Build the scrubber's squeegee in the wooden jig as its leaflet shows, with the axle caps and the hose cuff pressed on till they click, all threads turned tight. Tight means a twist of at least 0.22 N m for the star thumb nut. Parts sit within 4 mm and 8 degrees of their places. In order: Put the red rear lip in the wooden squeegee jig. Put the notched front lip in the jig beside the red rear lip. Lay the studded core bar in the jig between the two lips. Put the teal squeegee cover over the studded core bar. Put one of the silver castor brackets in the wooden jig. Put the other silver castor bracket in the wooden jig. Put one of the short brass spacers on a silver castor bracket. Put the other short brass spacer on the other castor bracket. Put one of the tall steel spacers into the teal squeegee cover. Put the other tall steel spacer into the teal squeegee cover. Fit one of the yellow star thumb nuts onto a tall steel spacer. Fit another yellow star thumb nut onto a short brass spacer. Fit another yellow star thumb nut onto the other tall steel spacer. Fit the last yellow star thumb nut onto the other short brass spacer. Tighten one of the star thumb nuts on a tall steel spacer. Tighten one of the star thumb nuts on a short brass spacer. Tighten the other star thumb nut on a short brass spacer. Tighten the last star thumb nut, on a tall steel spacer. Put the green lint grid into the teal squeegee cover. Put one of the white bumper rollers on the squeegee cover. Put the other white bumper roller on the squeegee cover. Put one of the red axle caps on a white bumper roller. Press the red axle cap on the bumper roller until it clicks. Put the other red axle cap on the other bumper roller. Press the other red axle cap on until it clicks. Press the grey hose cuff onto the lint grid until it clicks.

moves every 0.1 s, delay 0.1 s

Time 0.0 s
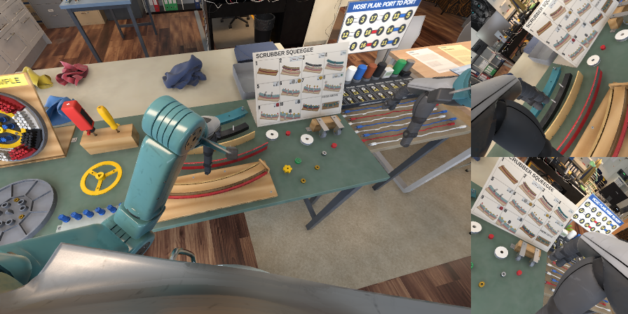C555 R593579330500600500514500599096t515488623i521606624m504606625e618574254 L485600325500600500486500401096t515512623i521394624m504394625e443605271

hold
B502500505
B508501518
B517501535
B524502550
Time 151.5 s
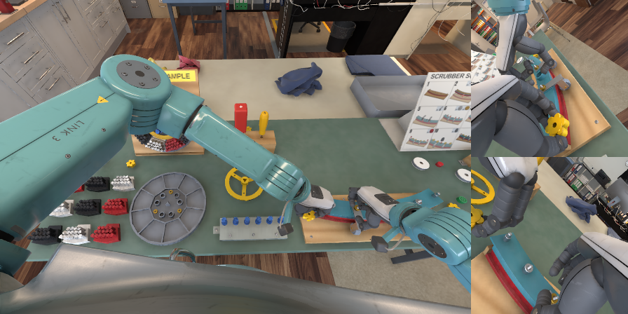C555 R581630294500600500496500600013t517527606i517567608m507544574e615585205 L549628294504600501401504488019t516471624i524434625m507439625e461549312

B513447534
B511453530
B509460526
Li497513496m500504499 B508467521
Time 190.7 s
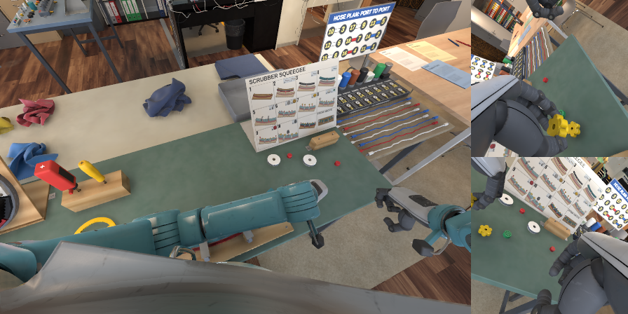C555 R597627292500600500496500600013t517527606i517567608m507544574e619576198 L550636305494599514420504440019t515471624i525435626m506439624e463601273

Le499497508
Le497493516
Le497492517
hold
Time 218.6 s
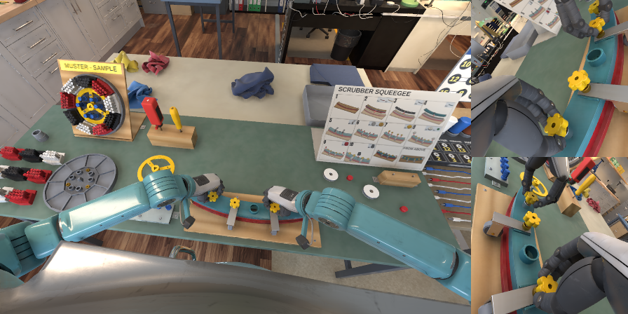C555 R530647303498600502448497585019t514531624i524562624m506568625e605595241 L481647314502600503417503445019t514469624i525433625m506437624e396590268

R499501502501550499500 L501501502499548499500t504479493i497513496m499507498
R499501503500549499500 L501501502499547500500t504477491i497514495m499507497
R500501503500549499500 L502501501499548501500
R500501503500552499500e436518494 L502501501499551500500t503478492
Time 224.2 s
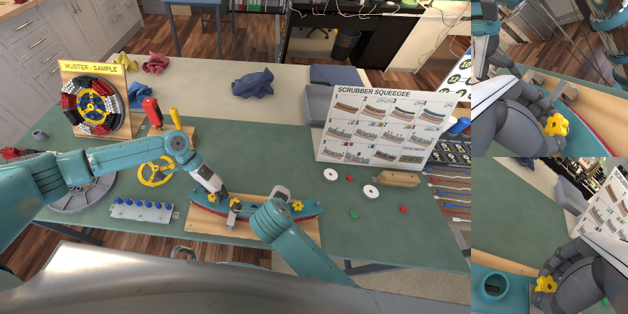C555 R530647305502600502569497572019t516530624i524562624m507566625e560612232 L482647315503600498423504564018t515469623i525434625m507438624e410580295

R501500500500523499500t500501500i500499500m500499500 L501499500500524501500t500499500i500501500m500501500
R502499500t500499500i500501500m500501500 L500499499t500501500i500499500m500499500
R502499499t500499500i500502500m501502500 L499500498t500501500i500499500m500498500
R502500499t500499500i500503500m500503500 L499500497t500502500i500499500m500498500
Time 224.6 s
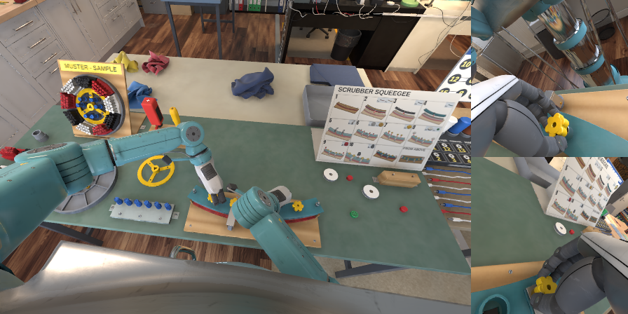C555 R530647305503600502583496556023t517527624i524563624m507568625e554611234 L482647314502600498439503579022t515471624i525431626m506436624e415579297

Rt500499500i500503500m500503500 L499500498499500500500t500502500i500498500m500497500
Rt499495500i500507500m500504500 Lt500507500i499495499m500492500
Rt498495500i499509501 Lt500507500m500491501
Rt497495500i500506501 Lt500505500i499499500m500491501
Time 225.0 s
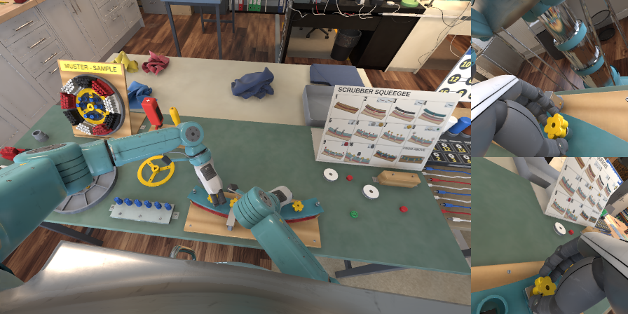C555 R531647305503600502582496556033t516523624i524570625m507572625e554611233 L482647314502600497439504579034t514477624i525427625m506429624e415579297

R500500500t498498500 Lm500498501
R500500500500498501500 L501500500500498500500
R500500500500480501500t500501500 L500500500500480500500m500502500
R500500500500459500500 L499500500501459500500e465500481
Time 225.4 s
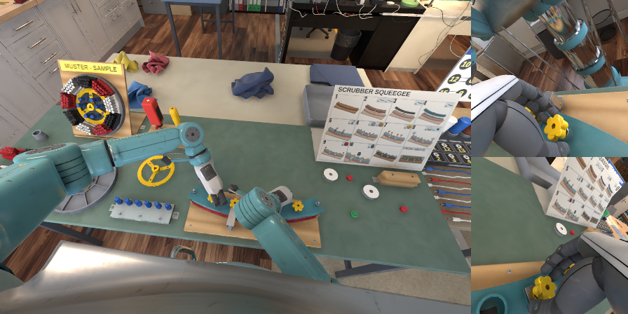C555 R531647305502600502576497565037t515521624i524573625m507572625e558611232 L482647314502600497430504571036t514479624i524428626m506427625e412580295

R500500498500448500500 L498500500501448500500t501500501
R500500498500446500500e568489499 L499500500500446500500
R500500499500447501500 L500500499500447499500e471510464
R500500500500447501500 L501500499500448499500e483527451
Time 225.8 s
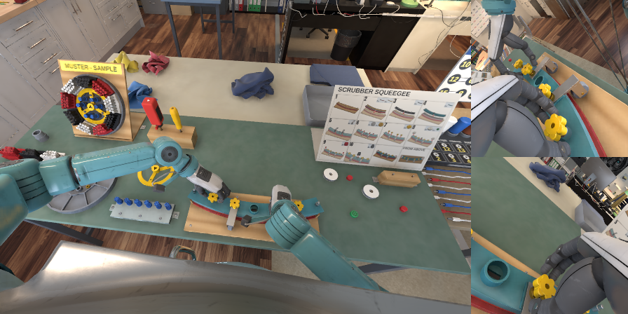C555 R531647305501600503509497600036t515521624i524573625m507572625e585607232 L482647314502600500400502503036t515479625i524428626m506427625e397581284

R500499499500448501500 L500500499500448499500e494534447
R500499499500448501500 L499500500501448500500
R500500499499448501500 L500499500502448500500
R501500500499448501500 L499499501502447500500
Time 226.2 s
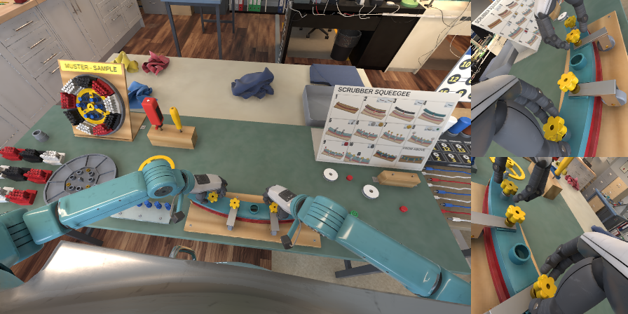C555 R530647304499600503437497578036t515521624i524573625m507572625e606594243 L482647314502600501424503435036t515479625i524428626m506427625e399595263

R502499500499450501500 L499499501501448500500
R503499501500452501500 L499500500501450500500
R503500502500452501500 L499500499501451501500
R501499503499452501500 L500500499500451501500e560520475
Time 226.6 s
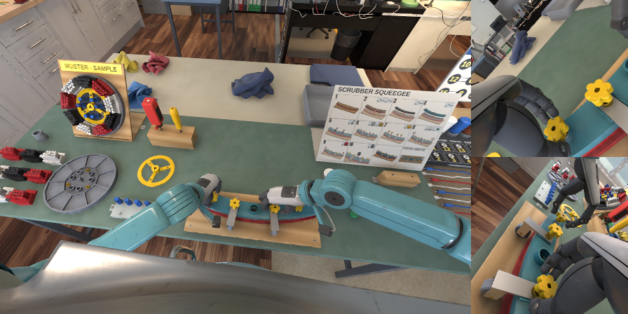C555 R532648304498600501402498518036t515521624i524573625m507572625e611580260 L481647314501600503488503401036t515479625i524428626m506427625e418608246

R500498502499450501500 L500500498500450501500e555513493
R499499501499448501500 L500500499500448501500e555507503
R499499501499451500500t500503500i500496500m500497500 L501499500501451501500t500495500i500504500m500503500
R500499501499470500500t500508500i500490500m500491500 L502499499500469501500t500494500i500506500m500509500
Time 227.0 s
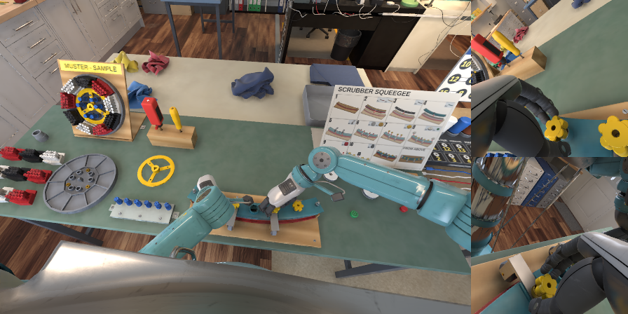C555 R532647304497600499415497448035t515522624i524572626m507572625e600578274 L481647313499600503557503418034t515478625i524429626m506428625e441612243

R501500500500489500500t500502500i500498500m500499500 L501500498t500499500i500506500m500511500
R502500499t501510498i499496499m499496499 L500500498500498501500i500506500m500505500
Rt502517495i498493497m499493497 L500500498t500496499i500501500m500500499
R501500500 L500500498t501486497i499505498m500503498
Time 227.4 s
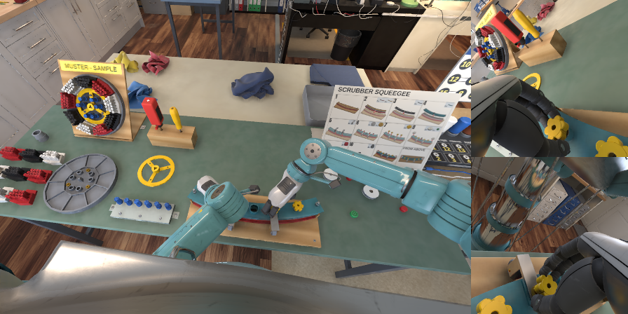C555 R532647304497600498420496440023t516530623i524566625m506568625e598578275 L481647313498600503565503424026t515476625i524434626m506435625e445612243

R501500500500505500500t500510498i499495499 L500500498500505500500t501483496i498507498m500505498
R500500499500524500500t499510497i499495499m500492497 L499501500500524500500t502483495i498510497m500507497e468500502
R499501499500543499500 L498501501500543500500t502484496i498511497
R499501499500550500500t500513495i499495498m500490496e531498470 L498500501500550500500t502486496i498512496
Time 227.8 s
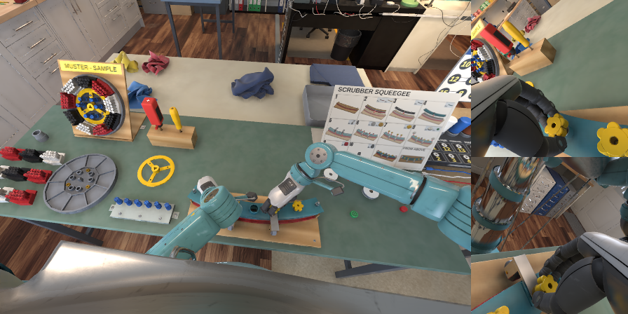C555 R532647304498600499405497469020t515531623i523564624m506568625e604578269 L481647313499600503537504407020t515470624i524434626m506438624e433611244

R499501499500550500500t501517494i499493498m500489496e526502468 L499500502500550500500t502482495i498514496m500506498
R499501500500548500500t501518494i499493498m500488496 L499501502500548500500t502480493i498515495m499508497
R499500500500545501500t501519494i499491498m500486495 L499500502500545499500t502478492i498515495
R498500500501545501500 L500500502499545499500t502477492i497517495m500509497
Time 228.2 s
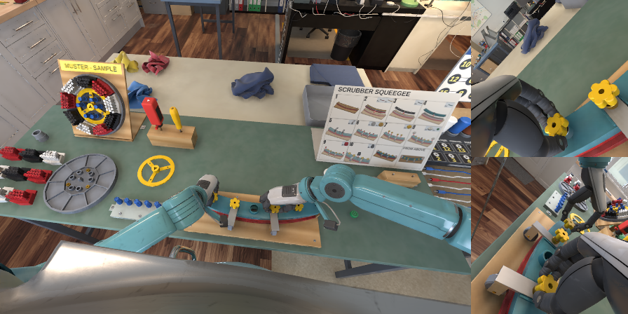C555 R531647303497600501407497537019t515532623i524563624m506568625e612581257 L481647313501600504468504405019t516470624i524434625m506439624e409604252

R498501500501548500500t501520493i499491498m500485495 L501501502499549500500e458463542
R498501501500551500500 L501501502499551500500
R498500502500551500500 L500501501499550500500
R499500502501550500500 L500501501499549499500
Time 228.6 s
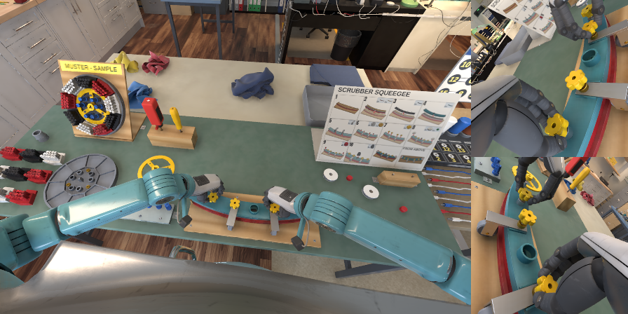C555 R530647303498600502454497589019t515531623i524562625m507567625e604596241 L481647314502600502413503450018t515470624i524434626m506439624e395588271

R499501502501549500500 L500501502499548500500
R500501503500549499500 L500501502499547500500
R500501503500550499500 L501501502499549500500
R500501503500552499500 L501501502500553500500
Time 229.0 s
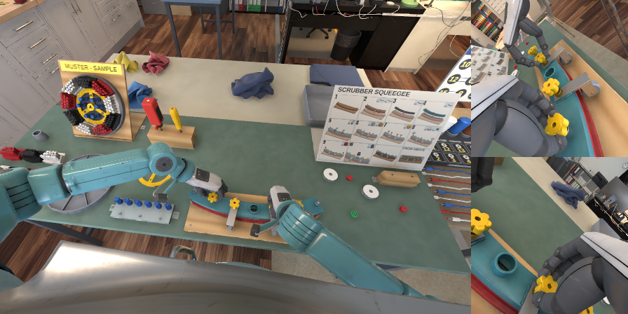C555 R530647304500600503525497597019t516531623i524562625m507567625e580609233 L482647315503600499402503518018t516470624i524433626m506439624e399580287

R501501503500553499500e434511503 L502501501500555500500
R501500503500552499500t500519494i498494498m499488496 L502501500500553500500t500481494i498515495m499507497
R501500501500536499500t500508498i499498499m500495498 L501500500500537501500t500492498i499507498m500503499
R502500500500515499500t500500499i500501500m500501500 L500500499500516501500t500501500i500499500m501500500
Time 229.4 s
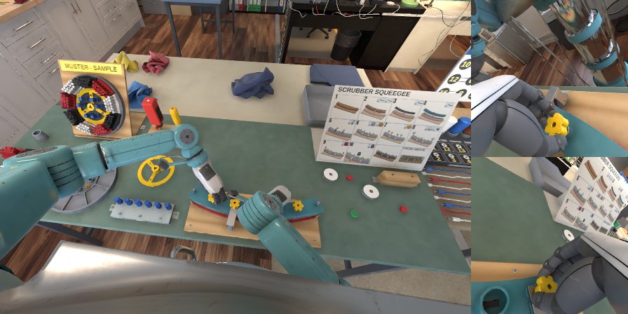C555 R530647305502600502581497559019t515530624i524562624m506567625e556611234 L483647314503600497436504577019t515470624i524433626m506439624e414579297

R503500499t500499500 L499500498i500499500m501499500
R503500499t500499500i500502500m500502500 Lt500502500i500498500m500498500
Rt499499500i500503500m500503500 L499500498t500502500i500498500m500498500
Rt499497500i500506500m500505500 Lt501504500i499496500m500495500
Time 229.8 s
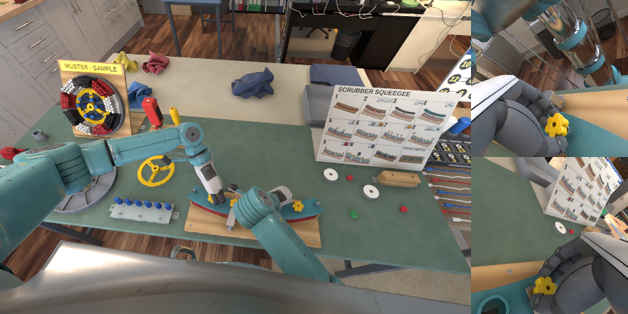C555 R531647305503600502583496556026t517526624i524564625m506569625e555611234 L482647314503600498439504579024t515472624i524430626m506437624e415579297

Rt498495500i500508501 Lt500506500i500495499m500490500
Rt498495500m500502500 Li500498499m500489500
Rt497496500 Lm500492501
Rt499499500 Li500501500m500499501
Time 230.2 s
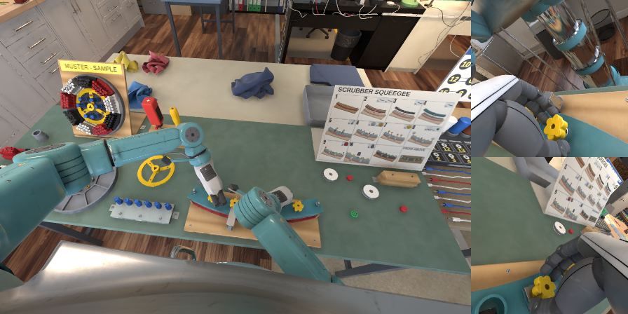C555 R531647305503600502583496556037t515521624i524572625m506572625e556611234 L482647314502600498439503579037t515478624i524427625m506426625e415579297

hold
R499499501 Lm500503500
hold
hold
hold
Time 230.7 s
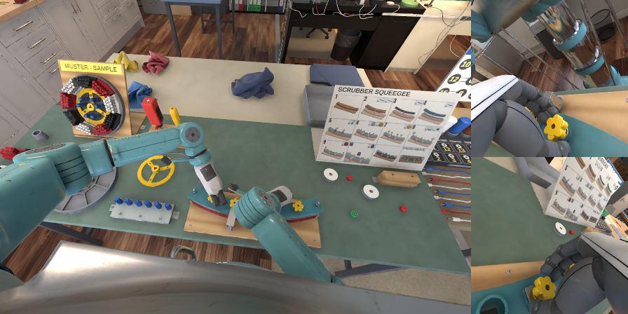C555 R531647305503600502582496557037t515521624i524572625m506572625e556611235 L482647314502600497439503579036t515478624i524427625m506428625e415579297

R499500499500478500500e527501495 L499500499500479500500
R499500499500457500500 L499500498500457500500
R500500497500447500500 L498500498500447500500
R500500497500447501500e567488499 L499500499500447500500
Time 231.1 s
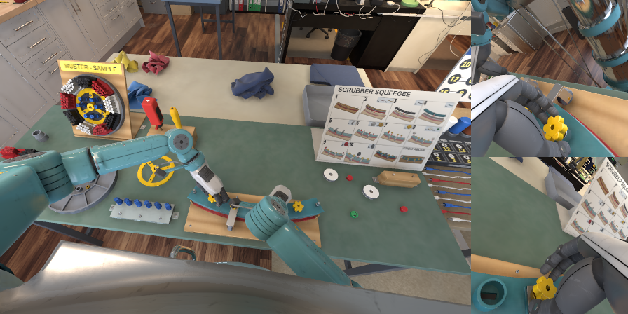C555 R530647305502600503545496589037t515521624i524572626m506572625e572611232 L482647313502600499408503540035t515478624i524427625m506428625e403580290

R500500499500450501500 L499500500500450500500
R501500500500453501500 L499500500500453499500
R501500499500454501500 L500499499501455499500e487515467
R501499499500453501500 L500499498501455499500
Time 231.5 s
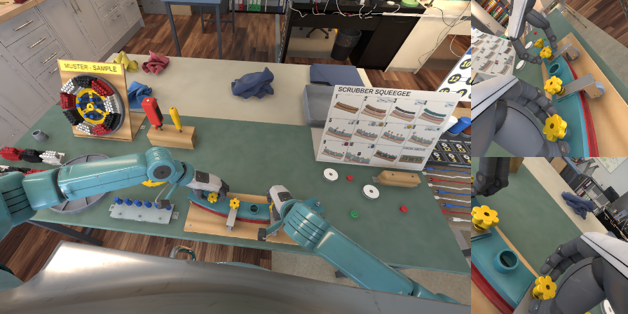C555 R530647304500600504477497597037t515521624i524572626m506572625e596602236 L481647313502600500404502472035t515478624i524427625m506428625e394582278

R501500499500452500500 L500500499501453499500
R501500500499451500500 L500500500501451500500
R502500500499450501500 L499500501501450500500
R503499501499452501500 L499500501501451500500
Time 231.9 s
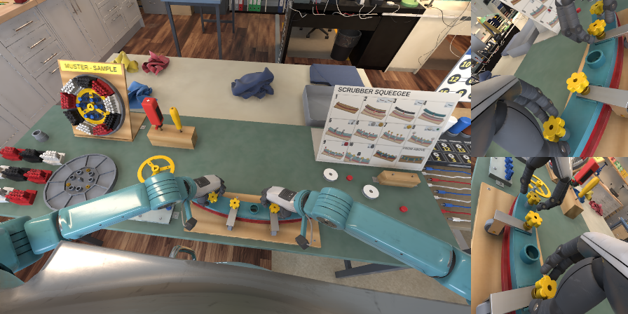C555 R530648303498600502418497558037t515521624i524572626m506572625e610587250 L482647313502600502445503417035t515478624i524427625m506428625e400597261

R503499502499455501500 L499500499501453501500
R502499502499455501500 L500500499501454501500
R501499502500454501500 L500500499500454501500e554522479
R501499501500452501500 L500500499500452501500
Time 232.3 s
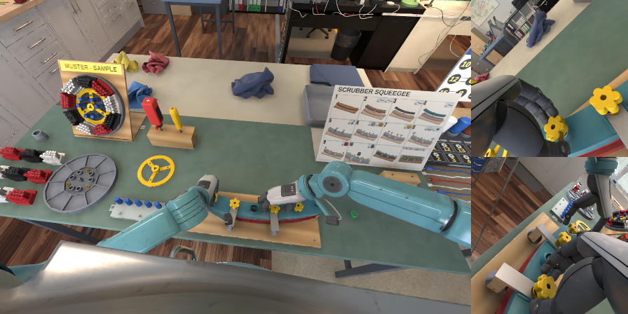C555 R531647304497600500400497495037t515521624i524572626m506572625e609577265 L481647313501600503509503400035t515478624i524427625m506428625e420609249

R500499501499449500500 L501500498500449501500
R500499501499459500500t500505500i500494500m500495500 L501500498500459501500t500496500i500505500m500506500e552506496
R500499501499479500500t500511500i500489500m500489500 L501500498500479501500t500490500i500511500m500511500
R501500500500494500500t501503500i499498500m500499500 L499500498t500497500i500501500m500501500
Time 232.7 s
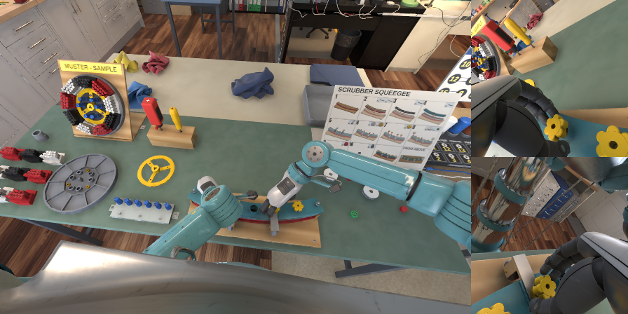C555 R531647304497600498417496444027t515525624i524567626m506567625e598577275 L481647312499600503560503420027t515474624i524432625m506433625e440612246

R502500499t501510498i499496498m500497498 Lt501490498i499504499m500503498
Rt502519494i498492497m499493496 L500500497t502481494i498508497m500507496
R501500500t502523492i498489496m499489495 Lt501484495m500507497
R500500500500512500500t500513496i499494498m500492497 L499500499500512500500t501491497i499508498m500502499
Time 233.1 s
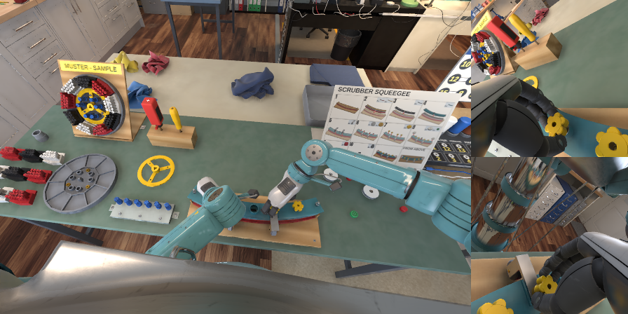C555 R532647303497600498418496443020t516531623i523564624m506567624e599577275 L481647312498600503560503420020t516469623i524431625m506437624e440612245

R499500499500533499500i499494499m500491498 L498501501500533500500t501489497i499510498m500503499
R499500499500547499500 L498501501500547500500t501488496i499510497e440491509
R499501499500550500500t500515496m500489497 L498500501500551500500t501485495i498511497m500504499
R498501499500549501500t501519494i499492498m500488496e520511463 L499501502499550500500t501481494i498513496m500506498
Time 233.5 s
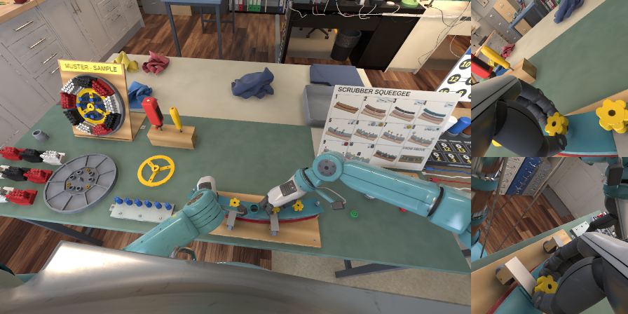C555 R532647303498600500400498498020t515530623i523563625m506567625e609577265 L481647312500600504506504400019t516469623i524431625m506437623e419608249

R498501499500547501500t501520493i499492497m500487495e510521460 L499500502499547500500
R498501499500546500500t501522492i499491497m500486495 L500500501500546500500t501480493i498515496m500508497
R498501500500548500500 L501501501499549499500t501480493
R498501500501550500500 L501501501499551499500
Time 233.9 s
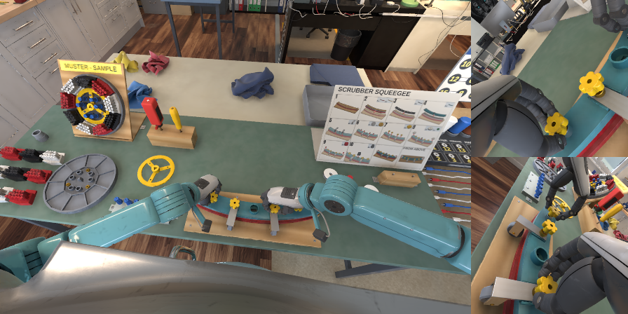C555 R531647303498600501421497562019t514530623i524561624m507567625e610587248 L481647313501600503440503420019t515468623i524432625m506437623e399596261

R498500501501550500500 L501501500499549499500
R499500501500548500500 L501501500499546500500
R499500501500547500500 L501501500499545500500
R499501502500546499500 L501501500499545500500
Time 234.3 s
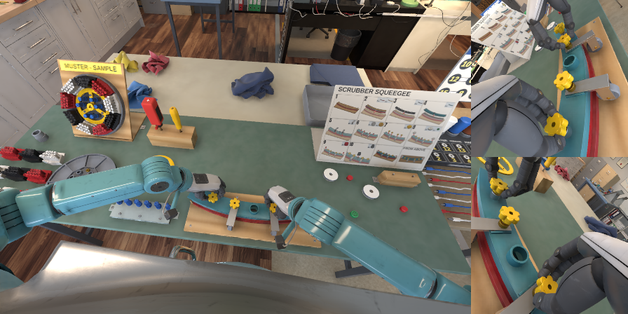C555 R530647303499600503480497598019t514530623i524561624m507567625e595603234 L481647314503600501403503477019t514468623i524432625m506437623e394581279

R499501502500547499500 L501501500499545500500
R500501502500550499500 L501501500499549500500
R500501502500553499500e434513499 L502501499499553500500
R501501502500554499500 L502501498499555500500
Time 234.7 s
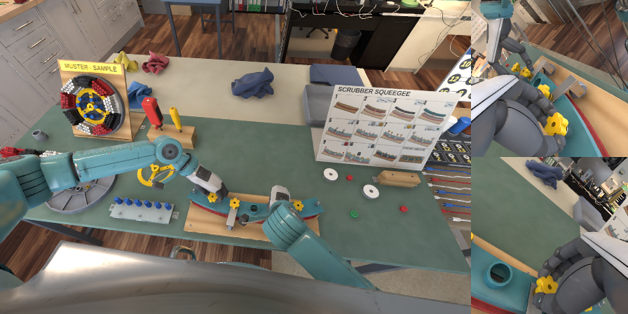C555 R530647305501600503550497587019t514530623i524561624m507567625e569611231 L482647315503600499411503546019t514468623i524432625m506437623e404578292

R501500501499550499500t502517495i499495499m499489496e444500514 L502500498499551500500t502485495i499511497m500506498e544497527
R501500500499532499500t501506499i500498500m500496499 L501500497500532500500t501495498i500504499m500502499
R501500499500512499500t500499500i500501500m500501500 L500500497500513501500t501500500i500499500m500499500
R502500498i500502500m500502500 L499500496t500501500i499498500
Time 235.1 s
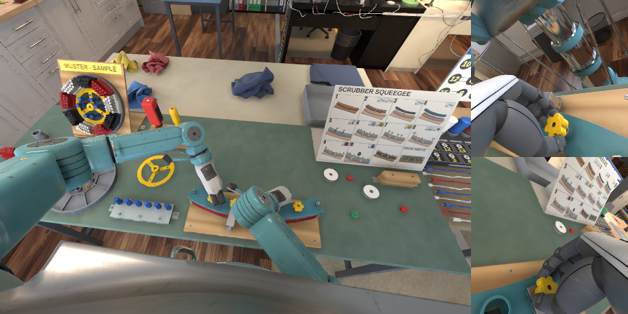C555 R530647305503600502584496553021t515528624i524561625m507567625e554611234 L482647314503600497443504582021t514470623i524432625m506437624e416577299

Rt500499500i500503500m500502500 L499500496t501501500i499498500m500498500
Rt499499500i500503500m500503500 Lt501501500i500497500m500497500
R501500499t499495500i500507500m500505500 Lt501505500i500495500m500493500
Rt499495500i499509500m500503500 Lt502507500i500497500m501491501
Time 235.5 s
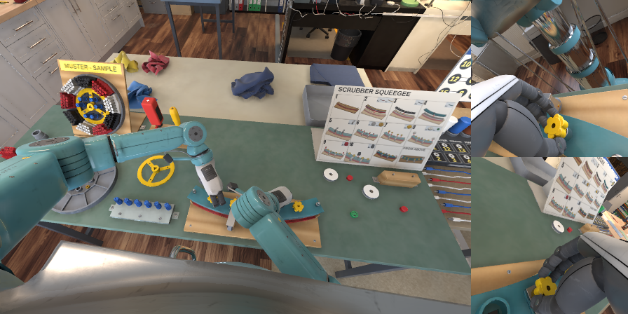C555 R531647305503600502584496553028t515525624i525566625m506571625e554611234 L482647313502600497444504583028t513474623i524428625m506433624e416577299

Rt500495500i499508501 Lt503507501i501500500m501492502
Rt500498500i500503501 Lt503505501i500501500m500497501
Lt501501501m500500501
Ri500499500 Lt500499500
Lt499498500
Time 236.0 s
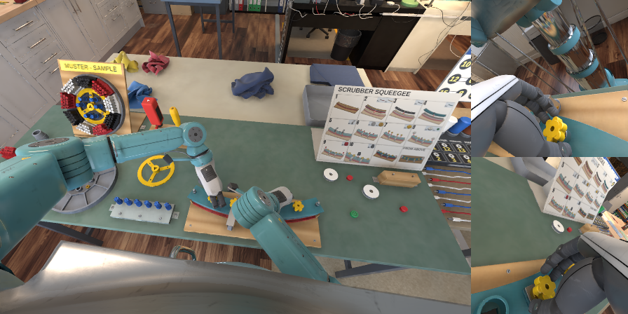C555 R531647305503600502584496554037t514521624i524572625m506572625e554611234 L482647313502600497444504583037t515479624i524427625m507427625e416577299

hold
Rt501501500
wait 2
R500500500500478500500e527501496 L500500501500478500500
R500500500500456500500 L499500501500455500500
R500500498500447500500 L498500500501446500500
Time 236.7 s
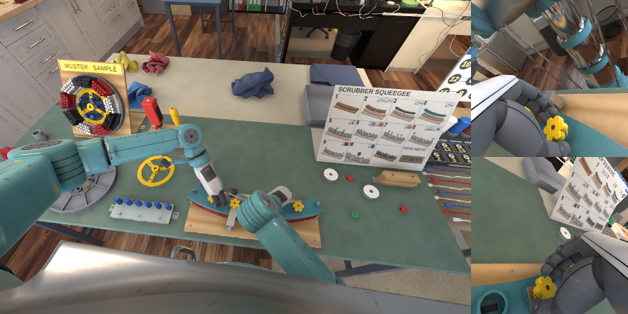C555 R531647305503600503564496577036t515521624i524572625m506572625e565611232 L482647313502600498421503561036t515479624i524427625m507427625e409578295

R499500497500446500500e567489498 L499500500501446500500
R500500499500449501500 L500500500500449499500e469504470
R501500499499452501500 L500500499500453498500e477513465
R500500499499454501500 L499499499500454499500
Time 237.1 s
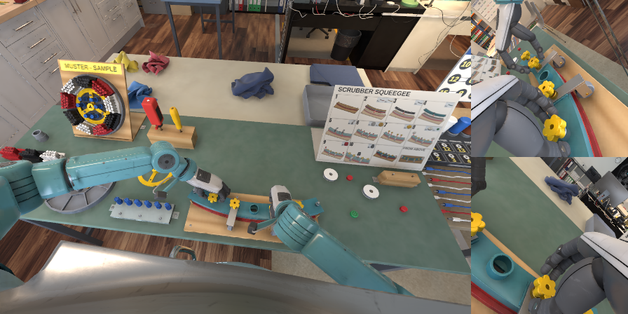C555 R530647304501600503495497600036t515521624i524572625m506572625e590605234 L482648313503600500400503492036t515479624i524427625m507427625e395580282

R500500498500455501500 L499499499501455499500
R501500499500454501500 L500499500501454500500
R501500499499451501500 L500499500501451500500
R501499500499449501500 L500499500501449500500
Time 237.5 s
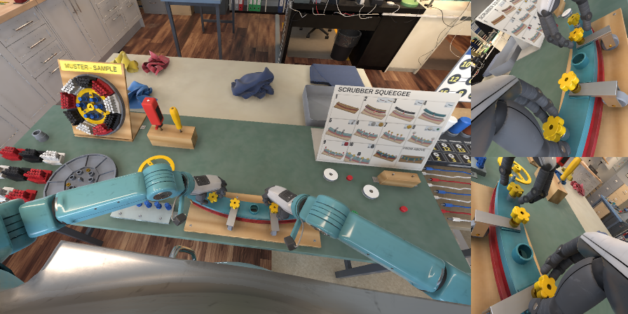C555 R530648303499600502433497574036t515521624i524572625m506572625e607592245 L482648313502600501427502432036t515479624i524427625m507427625e396592267

R502499501500451501500 L499499500501450500500
R503499501500454501500 L499499500501452500500
R502500501499454501500 L499500499501452501500
R501499502499452500500 L500500499501451501500
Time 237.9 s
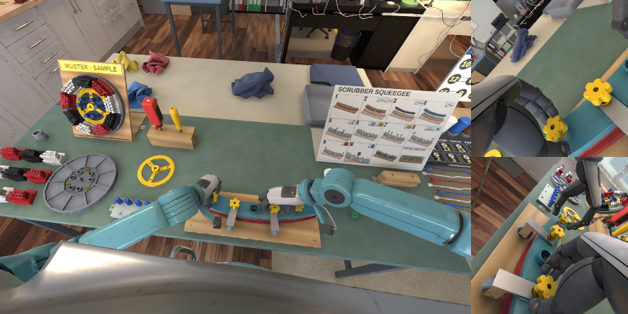C555 R531648303498600501401497514036t515521624i524572625m506572625e611578261 L481647313501600503489503401036t515479624i524427625m507427625e414606252

R500499502499450501500 L500500499501449501500
R500499501499447501500e468496536 L500500499500447501500
R500499500500457501500t500505500i500494500m500495500 L501500498500458501500t500495500i500505500m500506500
R500499500500478500500t500510500i500489500m500489500 L501499498500479501500t500489500i500511500m500511500
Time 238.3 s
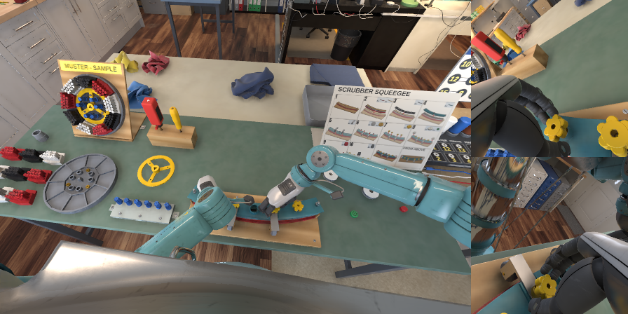C555 R531647304497600499415496447033t515522624i524571625m506571625e600576274 L481647312499600503556503417034t515478624i524429625m507429626e439612245

R501499500t500503500i500498500m500499500 Lt500496499i500502499m500502499
R501499500t500510497i499496498m500496498 L499500498500499501500t501489497i499505499m499504498
R502500500t501519494i498493497m499492496 Lt502480493i498509497m499508496
Rt502523492i498489496m499488495 L500500498t502480494i498512497
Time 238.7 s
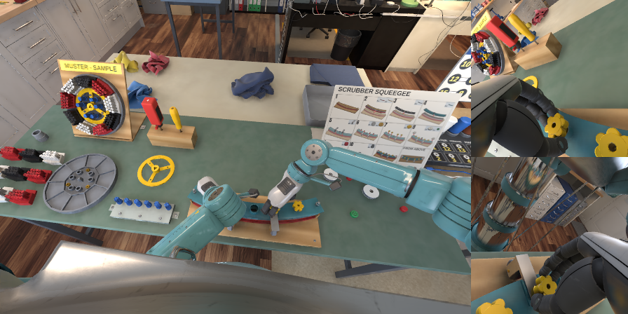C555 R532647304497600498418497443022t516530623i523566625m506568625e599576275 L481647312498600503560503420021t515470623i524432625m506436624e441612245

R500500499500512500500t501516495i499492498m500490496 L499500499500512500500t502484495e483499502
R499500499500533500500t500512497i499494499m500490497 L498501500500533500500t502483495i498514496m500507498
R499501498500547500500 L498501501500547500500t502481494i498515496
R499501498500551500500t500514496 L498501501500551500500t502479493i498515496m500507498e435484515
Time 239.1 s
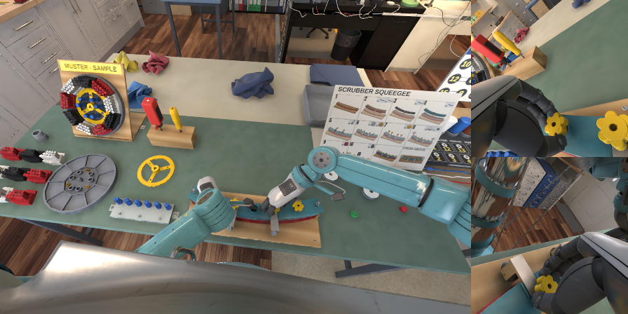C555 R532647303497600500402497480020t515530623i523564625m506567625e607577268 L481647312499600504524504403019t516469623i524432625m506438624e426610247

R498501498500550500500t501518494i499493498m500488495e519512462 L499501502500550500500t501480493m500507497
R497501499500549501500t502520493i499491497m500486495e506531451 L499501502499550499500i498516495
R498501499500549501500e495539448 L500501502499550499500
R498501499500551500500i499493498 L501501501499552500500
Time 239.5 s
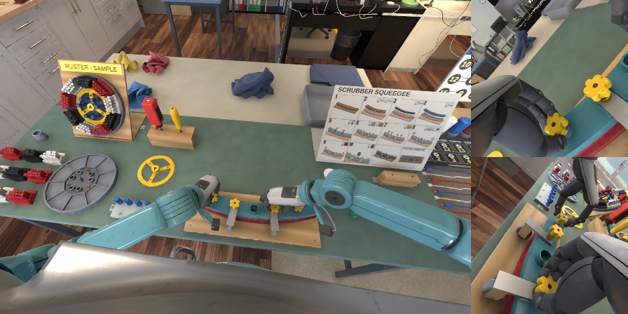C555 R531647303497600501413497549019t515531623i524562624m506567625e610587250 L481647313501600503453503412018t515469623i523432625m506438624e402599258

R497501500500553500500 L501501501499553500500
R498501501501552500500 L501501501499551499500
R499500501501548500500 L500501500499547499500
R499501502501546499500 L501501500499545499500
